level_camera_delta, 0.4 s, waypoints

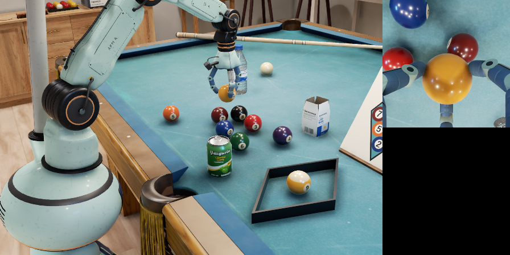R 100 527 1419, 0 100 2, -20 -2 98, 57, tips 0 -36 146, 33 19 146, -30 18 146. Base. Camera 664, -2 42 91, 100 6 0

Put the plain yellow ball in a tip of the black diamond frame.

R580499372499500499486t500520493i476486491m522487490
